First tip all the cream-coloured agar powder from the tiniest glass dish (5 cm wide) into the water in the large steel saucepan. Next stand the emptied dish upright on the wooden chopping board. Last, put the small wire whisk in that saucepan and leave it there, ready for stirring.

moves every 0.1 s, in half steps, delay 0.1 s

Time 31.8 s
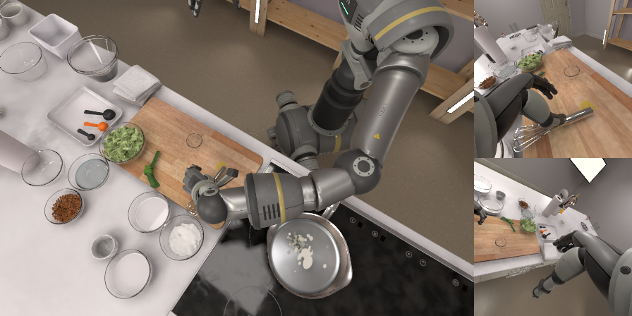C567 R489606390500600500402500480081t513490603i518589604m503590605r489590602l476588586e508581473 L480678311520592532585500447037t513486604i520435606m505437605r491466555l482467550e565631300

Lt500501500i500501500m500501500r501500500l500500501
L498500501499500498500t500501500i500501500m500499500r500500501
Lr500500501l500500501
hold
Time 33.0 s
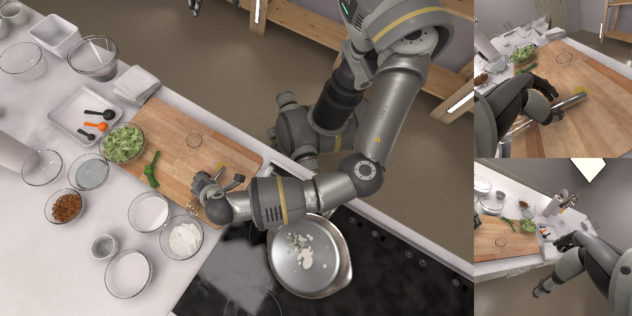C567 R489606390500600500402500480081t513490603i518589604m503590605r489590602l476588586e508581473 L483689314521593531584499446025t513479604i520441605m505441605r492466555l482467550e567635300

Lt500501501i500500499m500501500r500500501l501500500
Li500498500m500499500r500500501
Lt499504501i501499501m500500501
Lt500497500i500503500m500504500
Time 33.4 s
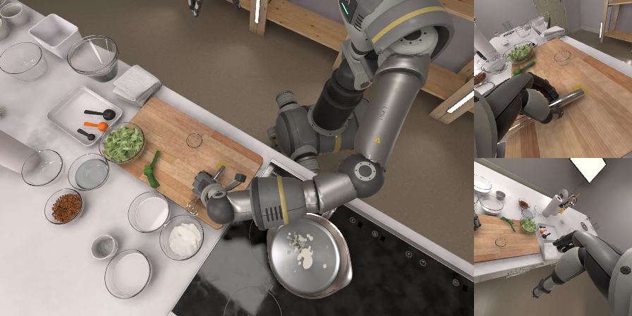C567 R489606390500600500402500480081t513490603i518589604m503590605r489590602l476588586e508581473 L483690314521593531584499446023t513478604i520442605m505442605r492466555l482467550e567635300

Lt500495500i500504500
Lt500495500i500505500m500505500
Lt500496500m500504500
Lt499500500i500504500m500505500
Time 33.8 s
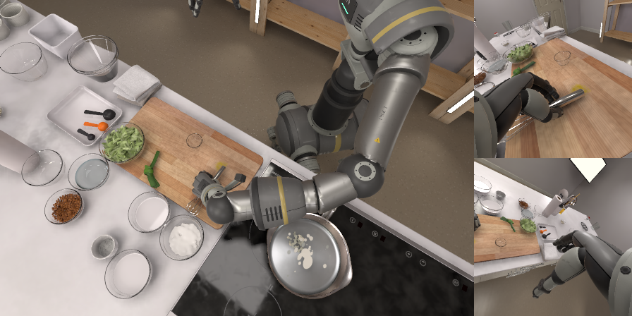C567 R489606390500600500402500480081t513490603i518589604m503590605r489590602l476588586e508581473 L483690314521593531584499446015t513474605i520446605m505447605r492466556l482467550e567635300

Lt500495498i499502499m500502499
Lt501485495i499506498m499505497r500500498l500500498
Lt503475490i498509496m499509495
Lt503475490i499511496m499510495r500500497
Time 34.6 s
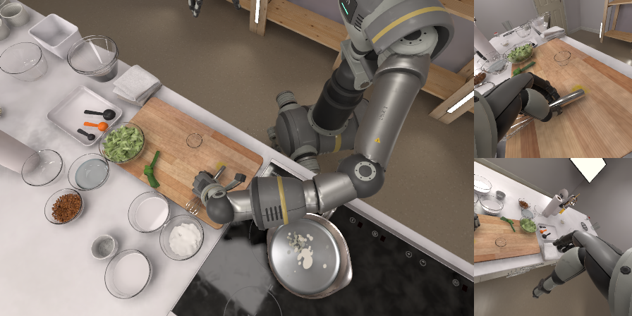C567 R489606390500600500402500480081t513490603i518589604m503590605r489590602l476588586e508581473 L483688315521593531584499446011t513472604i520447605m506448605r492466552l483467547e568634299

L503466505
L502480503r500500498l500500498
L501492502
L500498500
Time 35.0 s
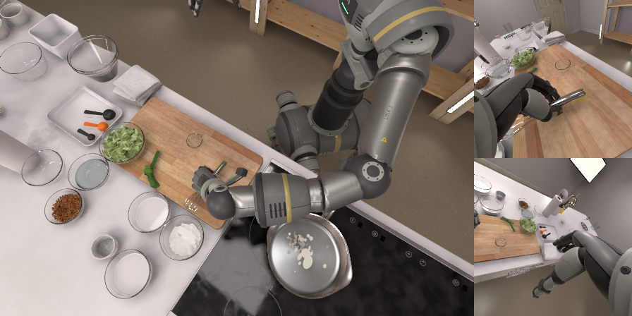C567 R489606390500600500402500480081t513490603i518589604m503590605r489590602l476588586e508581473 L484683316521593531584499445011t513472604i520448605m506448605r492467550l482467545e569633298

Lr500499498l500499499
L503494498500498500500
L527470483500490500500
L552444466501480502500e573466469
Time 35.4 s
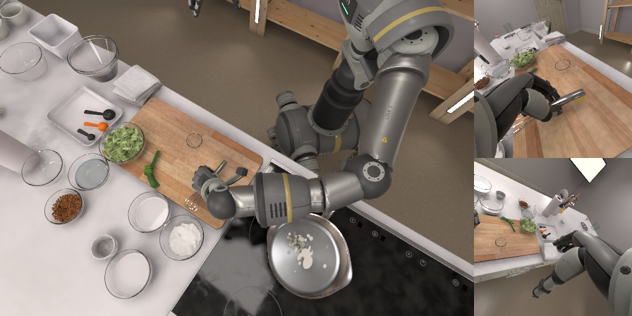C567 R489606390500600500402500480081t513490603i518589604m503590605r489590602l476588586e508581473 L484682315520593531585499447011t513472604i520448605m506448605r492466548l482466544e572631297

L565444457503474501500r499499499l500499499
L567460456504470500500
L565476457506468499500
L564480455506468499500
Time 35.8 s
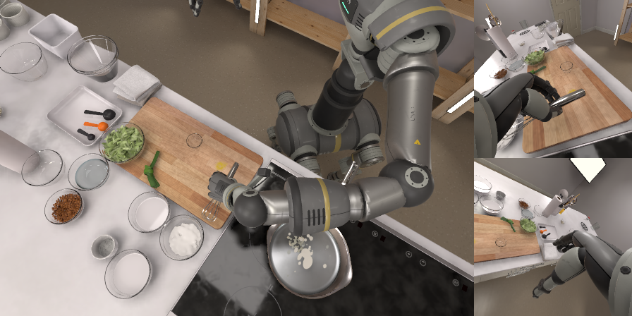C567 R489606390500600500402500480081t513490603i518589604m503590605r489590602l476588586e508581473 L498671306513592536594500465011t513472604i520448605m506448605r491465547l482465543e592625292

L565484457507466500500
L565488457507466500500
L565494457509466499500
L565496457509466499500
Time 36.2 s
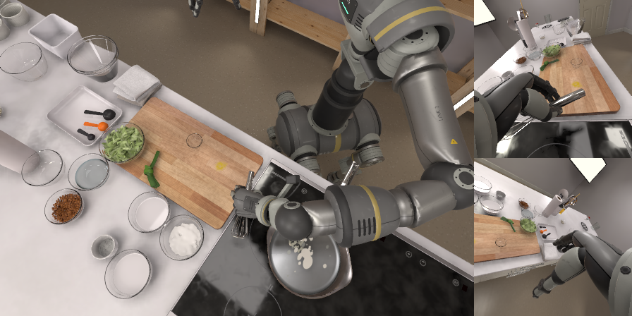C567 R489605390500600500402500480081t513490603i518589604m503590605r489590602l476588586e508581473 L511668298503590543599502489011t513472604i520448605m506448605r491465547l482465543e610621291

L565498457509466499500
L565502460511466498500
L560508460513468502500
L557512462515470502500e558490518
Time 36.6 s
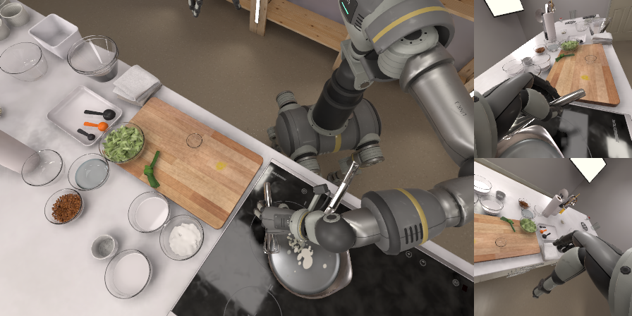C567 R489606390500600500402500480081t513490603i518589604m503590605r489590602l476588586e508581473 L525668289492586550599501514011t513472604i520448605m506448605r491465547l482465543e625617294

L555518464518472503500e551498518
L552524466519474505500
L547534466523476507500
L541540472524480509500t504477490m498512494r500499500
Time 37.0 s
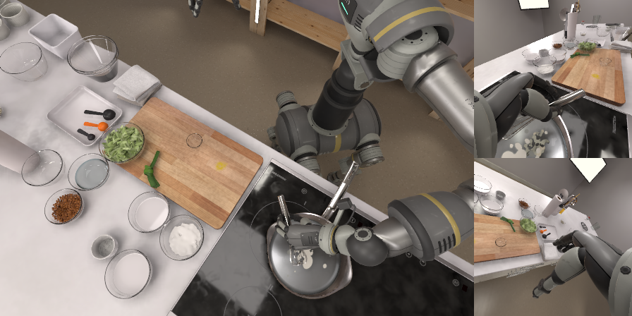C567 R489606390500600500402500480081t513490603i518589604m503590605r489590602l476588586e508581473 L536673282478579558594500534011t513472604i520448605m506448605r491465547l482465543e634617298

L523528484516490507500
L508510495
hold
hold
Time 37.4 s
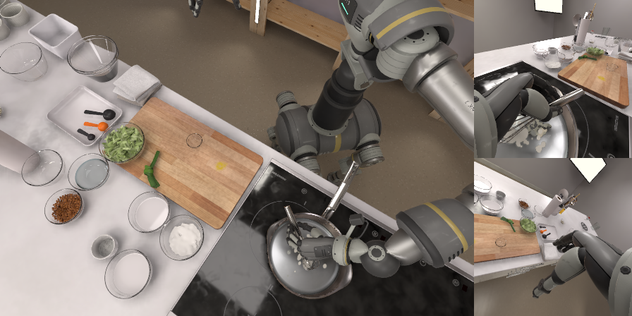C567 R489606390500600500402500480081t513490603i518589604m503590605r489590602l476588586e508581473 L540677279472572564591500541011t513472604i520447605m504449605r491464547l482465543e635619298

L500512500e500512500
L500524500e496522498
L498526501e500520500
L500518500t502483494i498509497m501509496e500514500
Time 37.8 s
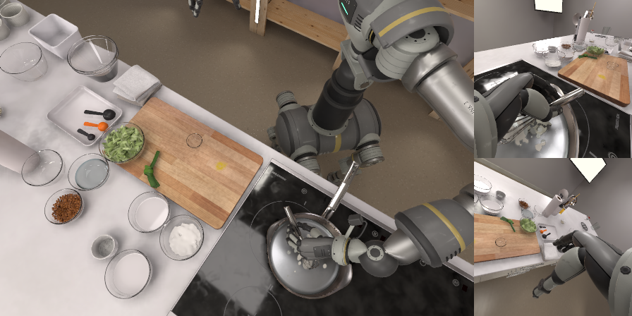C567 R489606390500600500402500480081t513490603i518589604m503590605r489590602l476588586e508581473 L540680279472572564591500540011t514472604i520447605m504449605r491464547l482465543e635622298

L500508500500498500500t500494498i499503499m500503499
L500504500t500501500i500499500m499500500
Lm499499500
Li500499500
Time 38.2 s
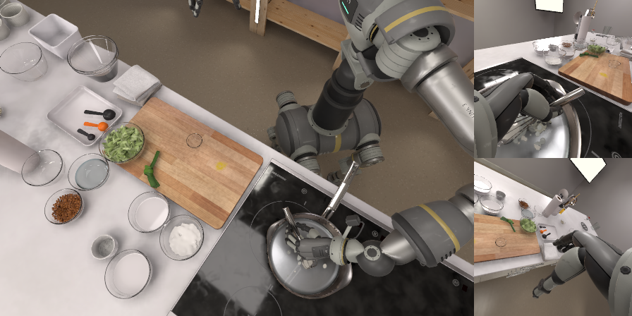C567 R489606390500600500402500480081t513490603i518589604m503590605r489590602l476588586e508581473 L540682279471572564591500541014t513474604i520446605m503448605r491464547l482465543e635623298

Lt500500499i500499500m500499500
Lt500502500i500497500m500497500
Lt500507500i500495500m501494500r500500501l500501502
Lr500501503
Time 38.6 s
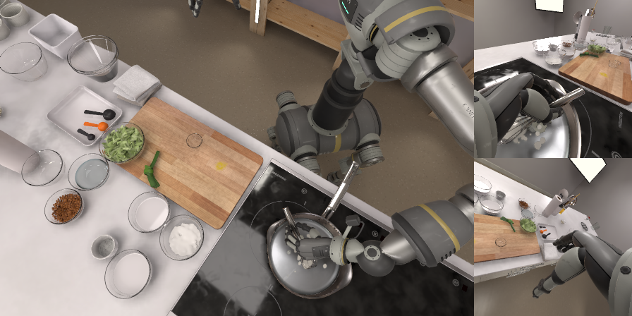C567 R489606390500600500402500480081t513490603i518589604m503590605r489590602l476588586e508581473 L540682279471572563591500541018t513475604i520444605m503445605r491464547l482465543e635623298

Lt499504500i500498500m501497500l500502505
Lm501499500r500501505l500500503
Li500501500l500500502
Lr500500503l501500501
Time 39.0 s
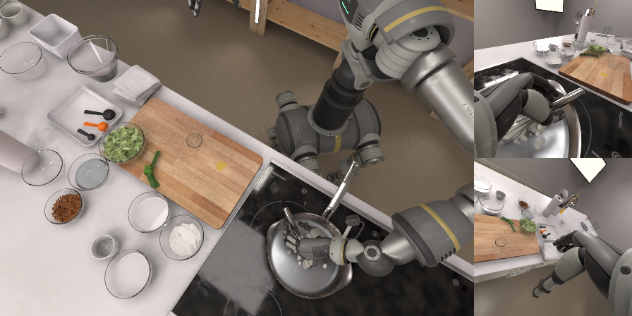C567 R489606390500600500402500480081t513490603i518589604m503590605r489590602l476588586e508581473 L540682279471572563591500541027t513480604i520441605m505441605r492465552l481466547e635623298

Ll500500501
Lr500500502l500500501
Ll500500501
Ll501500501
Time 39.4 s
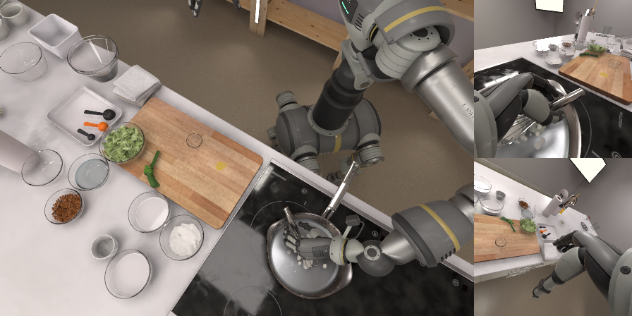C567 R489606390500600500402500480081t513490603i518589604m503590605r489590602l476588586e508581473 L540682279471572563591500541026t513480604i520441605m505441605r492466554l481466548e635623298

Lr500501501
Ll500500501
hold
hold
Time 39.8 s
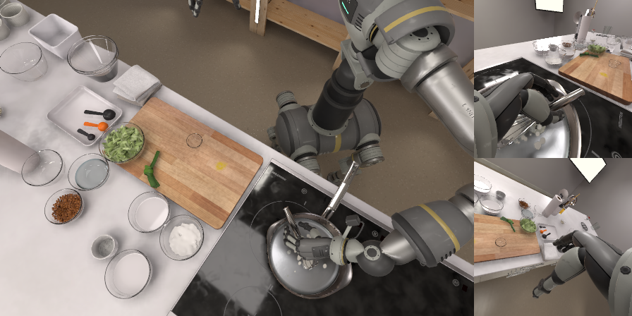C567 R489606390500600500402500480081t513490603i518589604m503590605r489590602l476588586e508581473 L540682279471572563591500541026t513480604i520441605m505441605r492466556l482467549e635623298

hold
hold
hold
hold
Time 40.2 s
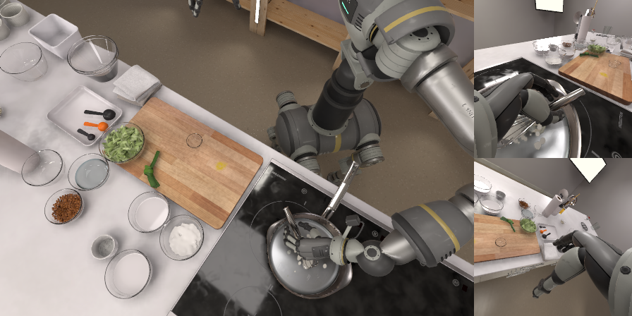C567 R489606390500600500402500480081t513490603i518589604m503590605r489590602l476588586e508581473 L540682279471572563591500541026t513480604i520441605m505441605r492466556l482467549e635623298

L501496497t500501500i500499500m500499500
L505472492499500498500t500503500i500497500m500497500
L508446490493500497500t500502500i500498500m500498500
L510428501484500493500t500505500i500496500m500496500
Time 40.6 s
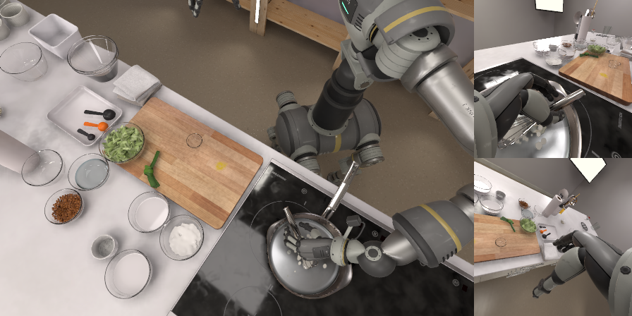C567 R489606390500600500402500480081t513490603i518589604m503590605r489590602l476588586e508581473 L540678278472572563591500541030t512482604i520440605m505439605r492466556l482467549e637621299

L509422518477500489500t500502500i500498500m500498500
L507418526474500488500t500505500i500495500m500496500
L506418529471502487500t500501500i500499500m500499500
L506418529468502487500t500504500i500496500m500496500
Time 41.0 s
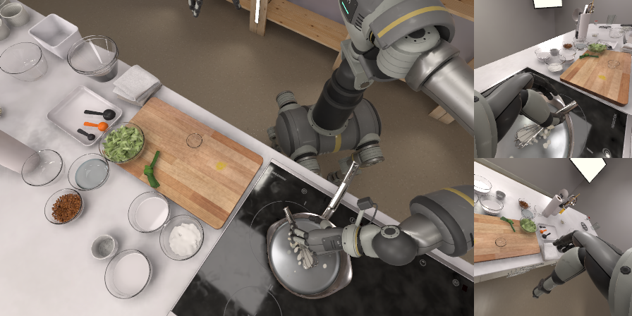C567 R489606390500600500402500480081t513490603i518589604m503590605r489590602l476588586e508581473 L542662281478584549591500541037t512486604i520436605m505436605r492466556l482467549e644613303

L507424531470500486500t500505500i500495500m500495500
L505452520480500491500m500495500
L501482506493500497500
hold
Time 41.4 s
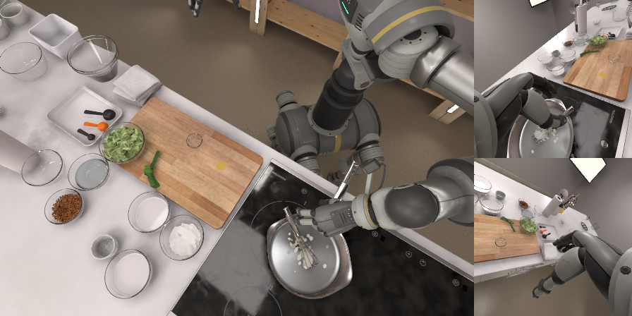C567 R489606390500600500402500480081t513490603i518589604m503590605r489590602l476588586e508581473 L544649286485593533591500541047t512490604i520431605m505431606r492466556l482467549e646607305

hold
hold
hold
L500502500
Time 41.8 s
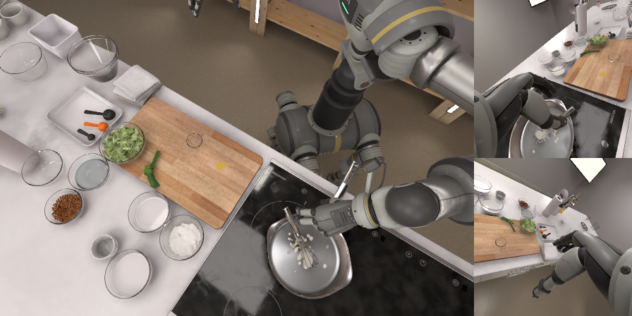C567 R489606390500600500402500480081t513490603i518589604m503590605r489590602l476588586e508581473 L544649286485593534591500541048t512491604i520431605m505430605r492466556l482467549e646607305

hold
hold
hold
hold
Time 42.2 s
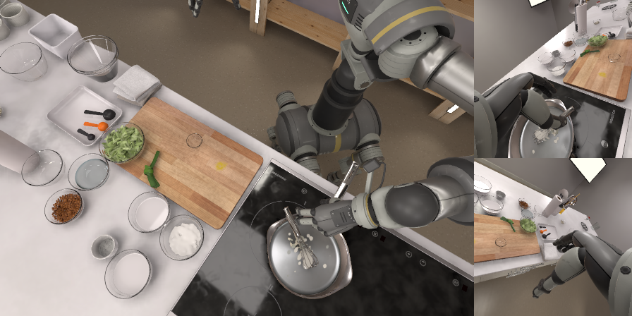C567 R489606390500600500402500480081t513490603i518589604m503590605r489590602l476588586e508581473 L544649286485593534591500541048t512491604i520431605m505430605r492466556l482467549e646607305

hold
hold
hold
hold
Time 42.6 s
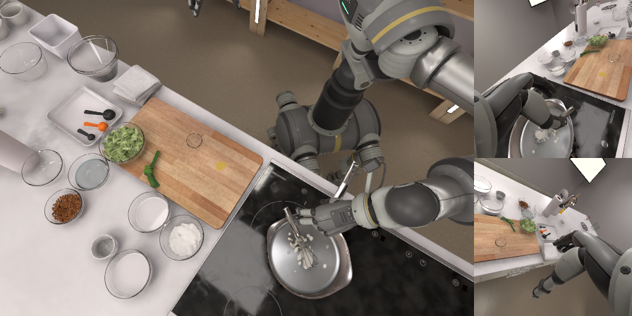C567 R489606390500600500402500480081t513490603i518589604m503590605r489590602l476588586e508581473 L544649286485593534591500541048t512491604i520431605m505430605r492466556l482467549e646607305

hold
hold
hold
hold
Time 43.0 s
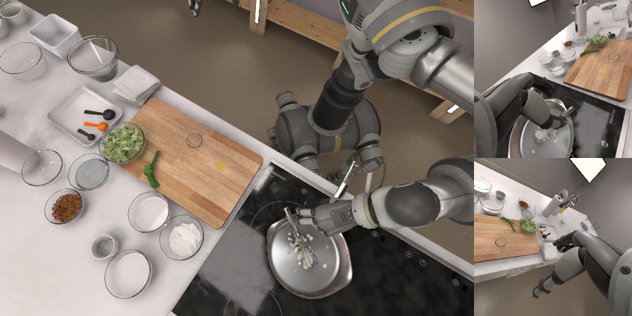C567 R489606390500600500402500480081t513490603i518589604m503590605r489590602l476588586e508581473 L544649286485593534591500541048t512491604i520431605m505430605r492466556l482467549e646607305

done
